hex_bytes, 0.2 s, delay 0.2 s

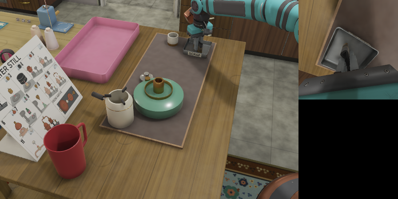R 228 824 1233, 0 100 0, -92 0 -39, 10. Base. Camera 857, -1 69 72, 100 1 0

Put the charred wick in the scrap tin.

7F37FD7FF8008008008C9800800800
